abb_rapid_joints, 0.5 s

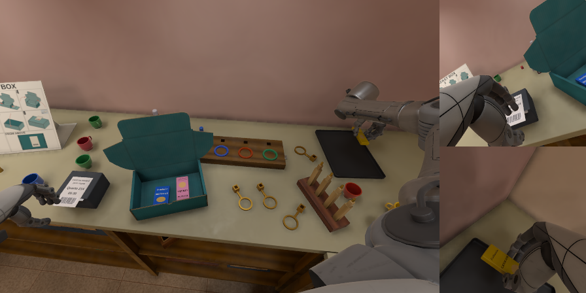R joints 41 77 -70 58 64 -71 118, 495 -849 83, 4 -1 -100, -43 -90 -1, 28, tips 15 30 133, 24 74 135, 7 74 135, -12 73 131. L joints 23 84 -53 134 20 -41 72, 531 302 169, 15 -13 -98, -95 25 -18, 36, tips 14 -25 134, 25 -76 135, 6 -77 135, -12 -77 131. Torso joints 775. Base. Head -22 46. Camera 130 -32 674, 64 -26 -72, -37 -93 0
T_ROB_R: MoveAbsJ [41.0,77.4,-70.3,58.4,63.8,-71.4,118.4], vmax, fine, tool0;
T_ROB_R: g_MoveTo 27.6;
T_ROB_R: Set_thumb [15.3,30.4,133.3];
T_ROB_R: Set_index [24.3,74.3,135.3];
T_ROB_R: Set_middle [6.5,74.0,134.6];
T_ROB_R: Set_ring [-11.6,72.9,130.9];
T_ROB_L: MoveAbsJ [23.5,84.0,-52.7,134.5,20.1,-40.9,71.6], vmax, fine, tool0;
T_ROB_L: g_MoveTo 35.5;
T_ROB_L: Set_thumb [14.3,-24.8,134.3];
T_ROB_L: Set_index [24.9,-76.2,135.1];
T_ROB_L: Set_middle [6.1,-76.8,134.9];
T_ROB_L: Set_ring [-11.6,-77.3,131.5];
Set_torso [774.8];
Set_base [0.0,0.0,0.0];
Set_head [-22.0,45.9];

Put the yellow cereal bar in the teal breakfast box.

T_ROB_R: MoveAbsJ [36.3,91.0,-67.9,95.4,52.6,-69.3,122.7], vmax, fine, tool0;
T_ROB_R: g_MoveTo 13.1;
T_ROB_R: Set_thumb [15.3,41.5,130.4];
T_ROB_R: Set_index [23.8,68.0,133.8];
T_ROB_R: Set_middle [6.5,71.6,133.8];
T_ROB_R: Set_ring [-11.5,71.4,130.9];
T_ROB_L: MoveAbsJ [23.5,84.0,-52.8,134.5,20.1,-41.0,71.6], vmax, fine, tool0;
T_ROB_L: g_MoveTo 35.6;
T_ROB_L: Set_thumb [14.0,-24.2,133.5];
T_ROB_L: Set_middle [6.1,-77.4,134.7];
Set_base [0.0,-0.3,0.0];
